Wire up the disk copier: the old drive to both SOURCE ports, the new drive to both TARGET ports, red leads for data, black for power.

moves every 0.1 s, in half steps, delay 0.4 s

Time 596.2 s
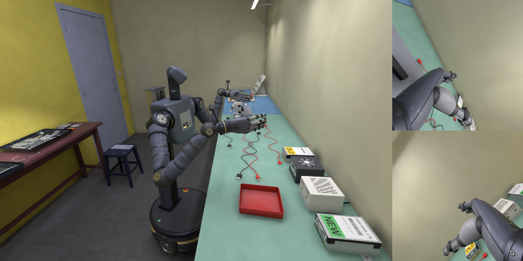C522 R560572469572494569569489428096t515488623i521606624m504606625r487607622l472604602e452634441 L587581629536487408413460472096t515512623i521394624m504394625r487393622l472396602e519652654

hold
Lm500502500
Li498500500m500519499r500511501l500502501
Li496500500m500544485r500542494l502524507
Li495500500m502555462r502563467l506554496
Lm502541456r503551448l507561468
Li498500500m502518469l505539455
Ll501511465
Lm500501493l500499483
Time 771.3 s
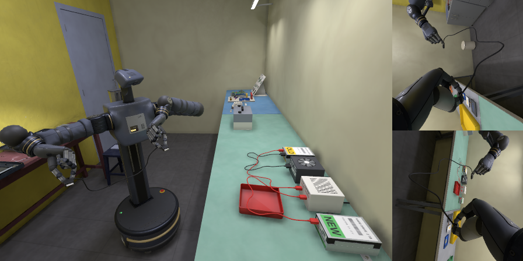C522 R386590386544569443579500561002t513534625i516556626m507545562r490544556l478542551e303587451 L456590440544569443579501561002t514466623i518443625m506455563r490457556l478459551e494582545

L505502496 B551500500
R504502498 B557500500
B563500500
B566500500
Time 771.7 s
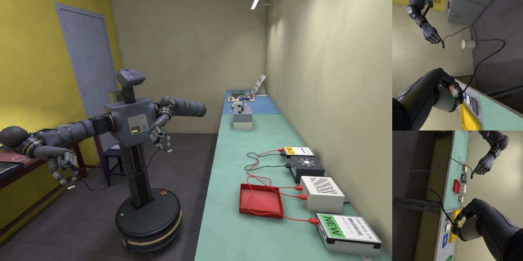C522 R393590378544569443579500561002t513534625i516556626m507545562r490544556l478542551e311587441 L464590432544569443579501561002t514466623i518443625m506455563r490457556l478459551e503582535

B567500500
B567500500
B565500500
B560500500
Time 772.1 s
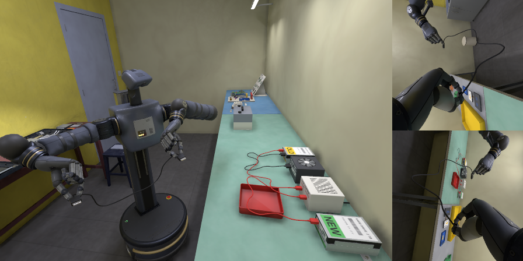C522 R410590358544569443579500561002t513534625i516556626m507545562r490544556l478542551e329587421 L480590412544569443579501561002t514466623i518443625m506455563r490457556l478459551e520582514

B554500500
B547500500
B539500500
B530500500
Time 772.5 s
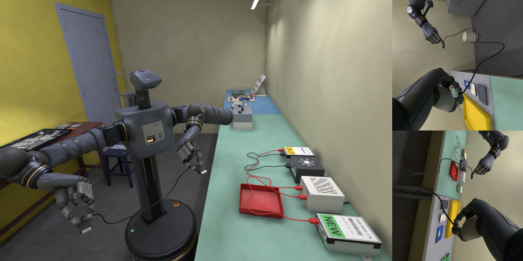C522 R429590336544569443579500561002t513534625i516556626m507545562r490544556l478542551e347587399 L499590390544570443579501561002t514466623i518443625m506455563r490457556l478459551e538582493

B519500501
B508500501
B501500505
B499500515
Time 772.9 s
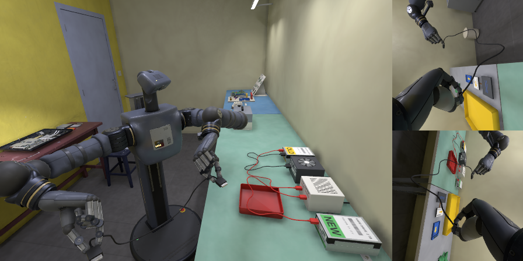C522 R441590321544569443579500561002t513534625i516556626m507545562r490544556l478542551e358587386 L512590375544570443579501561002t514466623i518443625m506455563r490457556l478459551e550582479

B500500528
R508502499 L506502499 B500500540
L507502501 B500500549
B500500558
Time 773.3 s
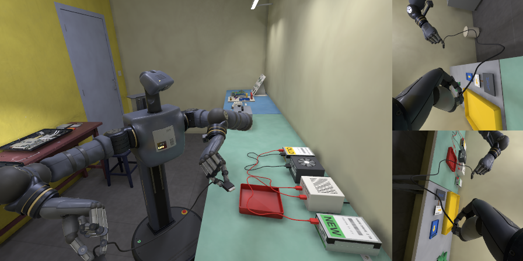C522 R444590319545569443579500562002t513534625i516556626m507545562r490544556l478542551e360587384 L514590373544570443579501562002t514466623i518443625m506455563r490457556l478459551e551582478

R500496504500498500500 L500498504 B500500565
B500500571
L503500501 B500500575
R503500501 B500500578
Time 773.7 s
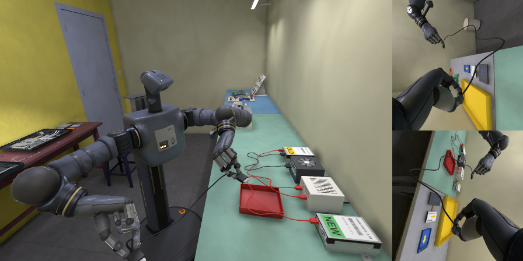C522 R465591321551569448571500570002t513534625i516556626m507545562r490544556l478542551e374587376 L529590383550570448571501570002t514466623i518443625m506455563r490457556l478459551e553582492

B500500578
L499498503 B500500576
B500500573
B500500568
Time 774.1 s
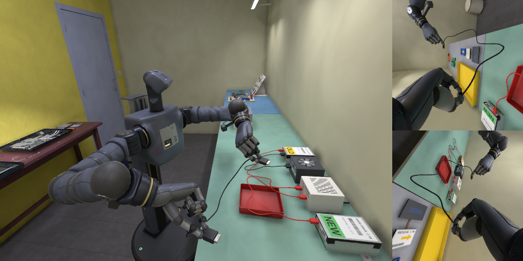C522 R503590332561569461554500584002t513534625i516556626m507545562r490544556l478542551e403587367 L552590406560569460555501583002t514466623i518443625m506455563r490457556l478459551e554582518

B500500561
B500500552
R497498499 B500500542
R497498497 B500500532
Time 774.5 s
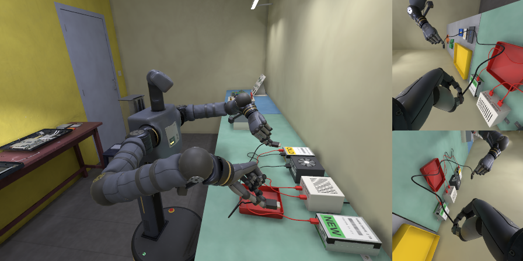C522 R545590357569569478531500595002t513534625i516556626m507545562r490544556l478542551e443587365 L573590441568569476532501595002t514466623i518443625m506455563r490457556l478459551e545582551

L498500496 B500500520
R497500497 B500500509
R497500497 L498500494
hold
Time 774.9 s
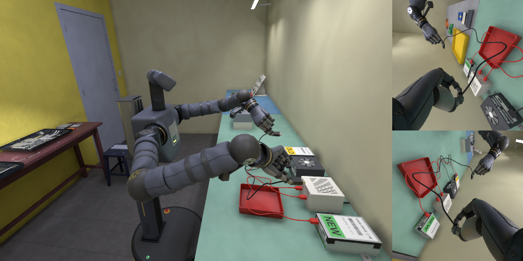C522 R564590374571569487518500598002t513534625i516556626m507545562r490544556l478542551e458587367 L581590461571569486519501598002t514466623i518443625m506455563r490457556l478459551e540582564

hold
hold
hold
hold
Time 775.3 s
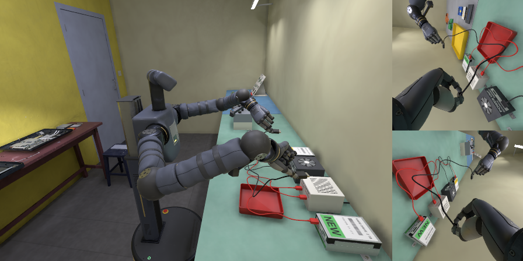C522 R569590378571569490514500599002t513534625i516556626m507545562r490544556l478542551e463587368 L583590466571569489515501599002t514466623i518443625m506455563r490457556l478459551e537582567

hold
hold
hold
hold
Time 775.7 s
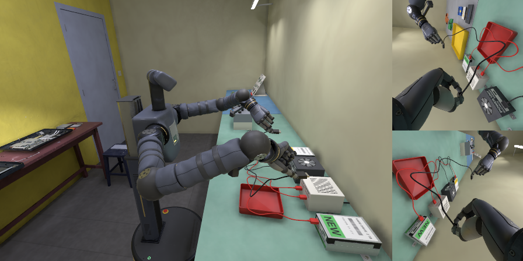C522 R569590378572569490514500599002t513534625i516556626m507545562r490544556l478542551e463587368 L582590466571569489515501599002t514466623i518443625m506455563r490457556l478459551e537582567

hold
hold
R501520497 L506524498
R505544496 L513550495
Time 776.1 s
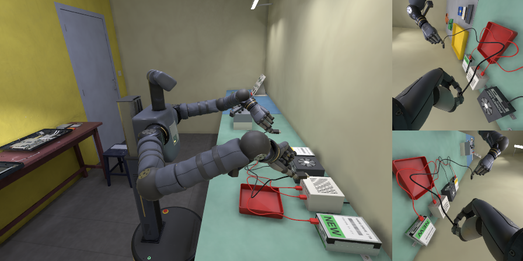C522 R569590378572569490514500599002t513534625i516556626m507545562r490544556l478542551e463587368 L582590465571569489515501599002t514466623i518443625m506455563r490457556l478459551e537582567

R508570492 L522580491
R511586491500502500500 L528596488
R511596489 L527606486500502500500
R509596490 L525604487
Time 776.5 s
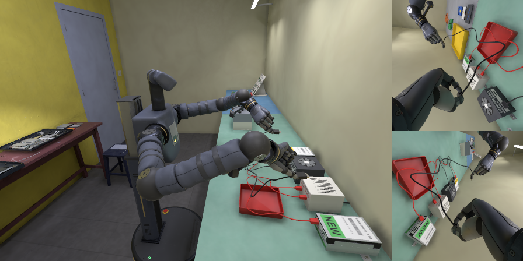C522 R569593378572569490514500599002t513534625i516556626m507545562r490544556l478542551e462588367 L583594465571569489515501599002t514466623i518443625m506455563r490457556l478459551e538585567

R509590490500502500500 L526600489
R508580492 L524590490e495542489
R507562495 L517570493e496530491
R503542497 L511548495e497520493
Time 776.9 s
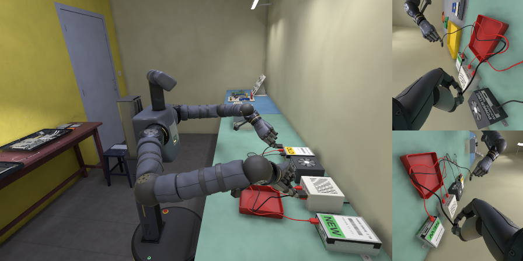C522 R571609376571569489515500599002t513534625i516556626m507545562r490544556l478542551e460592367 L588611463571570488516501599002t514466623i518443625m506455563r490457556l478459551e538594566

R500520500 L504524498e498510496
L500506500e501500497
hold
hold
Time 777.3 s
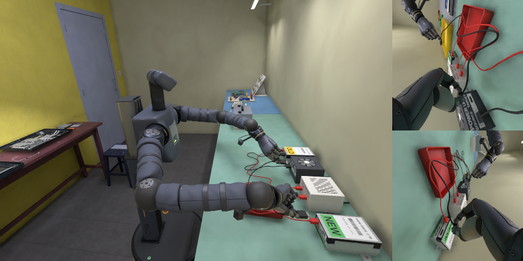C522 R573627374571569489516500599002t513534625i516556626m507545562r490544556l478542551e460596367 L593631460571570488516501599002t514466623i518443625m506455563r490457556l478459551e537603564

R500500500
hold
L501498502
hold
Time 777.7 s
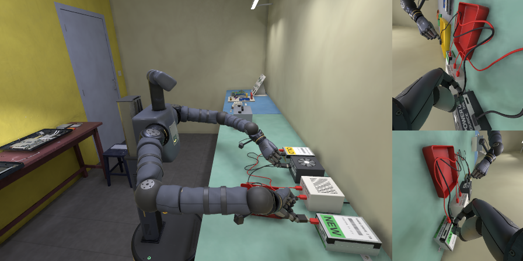C522 R573629374571569489516500599002t513534625i516556626m507545562r490544556l478542551e460597367 L594634460571570488516501599002t514466623i518443625m506455563r490457556l478459551e537605563

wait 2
L504514498496496500500
L509528496489492500500
L515540494487488501500
L520540491486486502500
L523530492489490500500
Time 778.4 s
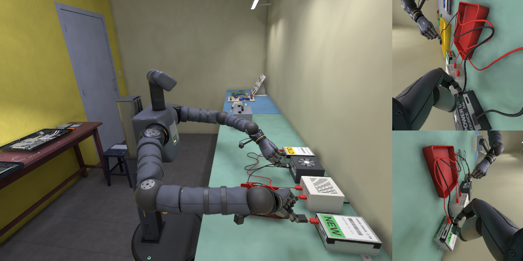C522 R573629374571569489516500599002t513534625i516556626m507545562r490544556l478542551e460597367 L594634460571569488516501599002t514466623i518443625m506455563r490457556l478459551e537604563

L524514494
L516504497
hold
hold
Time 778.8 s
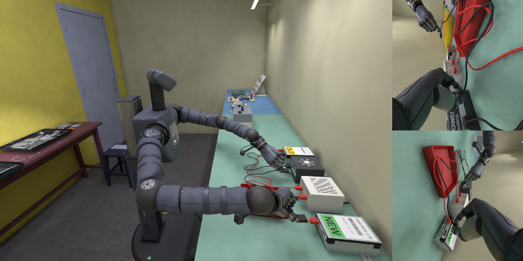C522 R573629374571569489516500599002t513534625i516556626m507545562r490544556l478542551e460597367 L598642459571569488507511599002t514466623i518443625m506455563r490457556l478459551e535612562

hold
L502500499497498499500
L504500498497498497500
L504500500
L507500501500502500500
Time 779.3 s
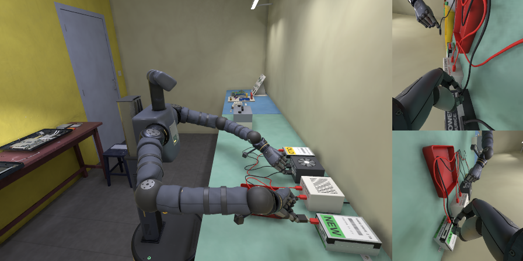C522 R573629374571569489516500599002t513534625i516556626m507545562r490544556l478542551e460597367 L601643458572569488506511599002t514466623i518443625m506455563r490457556l478459551e535613560

L507500501500504500500
L508500503t504475490i503524488
L510502502t504472487i503527485
L512502503500502500500t505469485i505530483
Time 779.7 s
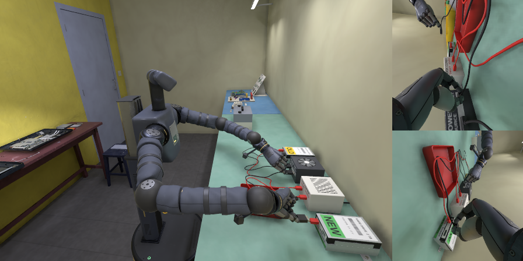C522 R573629374571569489516500599002t513534625i516556626m507545562r490544556l478542551e460597367 L601643458573568487505513599002t514466623i518443625m506455563r490457556l478459551e535614559

hold
Lt505468485
hold
hold
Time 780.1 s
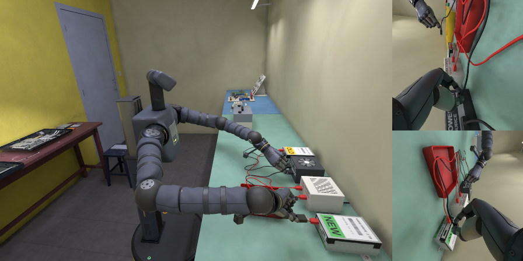C522 R572629374571569489516500599002t513534625i516556626m507545562r490544556l478542551e460597367 L602643458572568486508513599003t514467624i517444624m506455563r490457556l478459551e535613559

L515502505
L519504503
L521504504
L524504505501496497500
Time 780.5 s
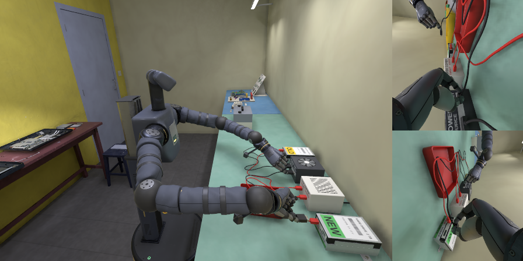C522 R572629374571569489516500599002t513534625i516556626m507545562r490544556l478542551e460597367 L602643458572568485509513599003t514467624i517444624m506455563r490457556l478459551e535612560

L527504506
L529506507
L532506508
L533508510
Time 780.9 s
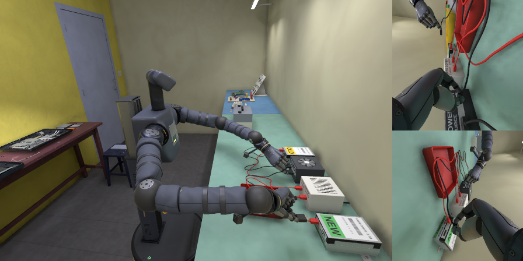C522 R572629374571569489516500599002t513534625i516556626m507545562r490544556l478542551e460597367 L602643458572568485509513599003t514467624i517444624m506455563r490457556l478459551e535612559

L533508510
L531506513500496500500
R507502501
hold
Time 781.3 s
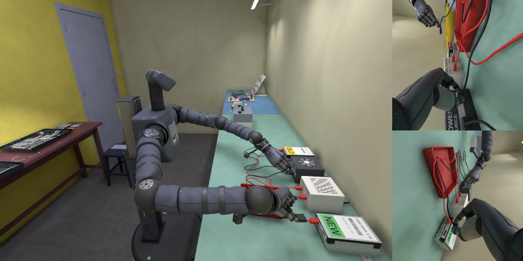C522 R572629374571569489516500599002t513534625i516556626m507545562r490544556l478542551e460597367 L603643457572568485508513599003t514467624i517444624m506455563r490457556l478459551e535612558

R507504501499500503500
hold
hold
L522504510
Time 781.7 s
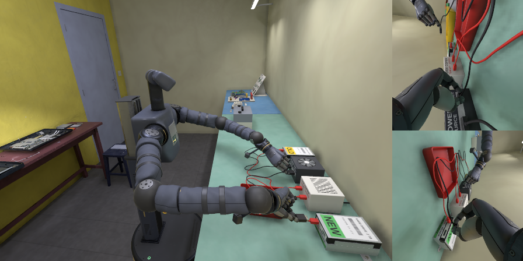C522 R572629374572569489516500599002t513534625i516556626m507545562r490544556l478542551e460597367 L603644457572568485508513599003t514468624i517444624m506455563r490457556l478459551e535612558

L514502507499498498500t505468486i505528484
R504502500 L506500504t503477491i503520490m500500502r500501502l501500501
R504504500 L500500500500500500500t502494497i500502498m500500504r500502506l501502506
R511514500500504500500 L500498500t501506500i498489501m500501509r500502505l501502505
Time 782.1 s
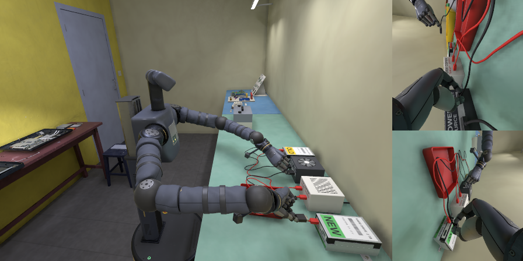C522 R572629374571569488516500599002t513534625i516556626m507545562r490544556l478542551e461597367 L603644457572568485508513599003t514468624i517444624m506455563r490457556l478459551e535612558

R520528500500506500500e512500503 L500498500t501509501i498487501m500501508r500501507l500502507
R528542499498508501500e522504506 L497498499t501510502i498486502
R532544497498508501500 L496500500t500505501i499494501m500500502r500501503l500500503
R534546499498508501500 L494494502t500501500i500499500m500500502r500500502
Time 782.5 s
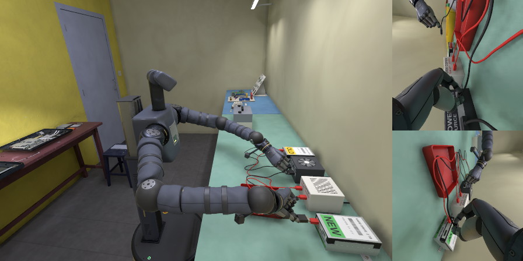C522 R574631374571570488517500599002t513534625i516556626m507545562r490544556l478542551e461597367 L603644458572568485508513599003t515467623i517442624m506456567r490459561l479461555e535612559

R534538499498508501500 L492486501
R530524498 L490474502t500499500
R523512499 L486464504
R513502499 L480458504
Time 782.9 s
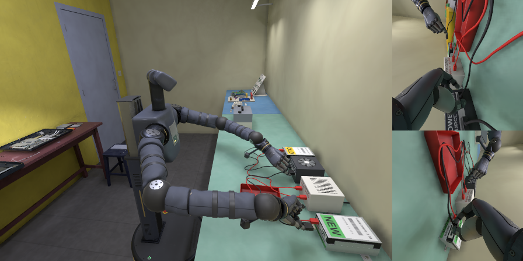C522 R580639373569570484522501598002t513534625i516556626m507545562r490544556l478542551e465598369 L603643457572568485508513599018t515476625i515430626m506457573r490460565l478461559e535612559

L476460506
R500498500 L474458505
R500500500500502500500 L472458505
L477466503
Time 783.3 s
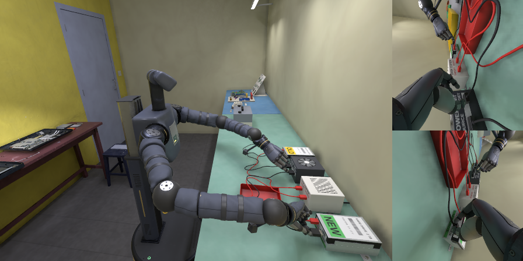C522 R586644373569570481525502597002t513534625i516556626m507545562r490544556l478542551e472601371 L600637458572568485508513599017t515475625i515431625m506457574r490459566l478461560e535611560

L486478502
L492488501
hold
hold
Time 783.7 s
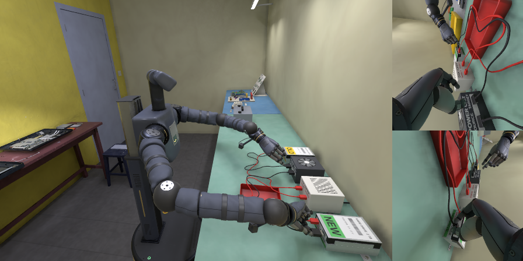C522 R586644373568570481525502597002t513534625i516556626m507545562r490544556l478542551e472601371 L594628459572568485508513599017t515475625i515431625m506457574r490459566l478461560e536608564

hold
R501500502506500498500
R503500501511498495500
R504500500
hold
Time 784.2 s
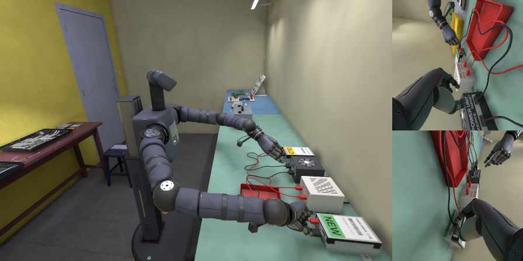C522 R586644373568570481525502597002t513534625i516556626m507545562r490544556l478542551e472601371 L593626459572568485508513599017t515475625i515431625m506457574r490459566l478461560e536607564

R504498500
R506498498500498500500
R506500498
R508500499500498500500t504522492i504480491r500499500
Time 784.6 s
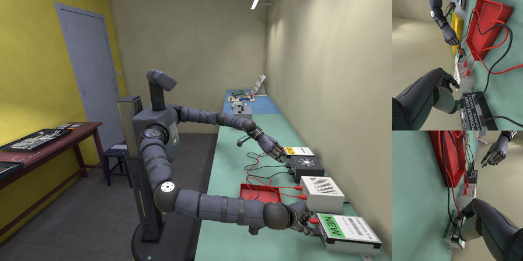C522 R586644373570570485525497597002t513534625i516556626m507545562r490544556l478542551e473603372 L593626459572568485508513599017t515475625i515431625m506457574r490459566l478461560e536607564

R510500498t504526490i504477489
R510500498499498498500t504529488i505474487
Rt504532485i506471484
R507502501t504535483i505468482
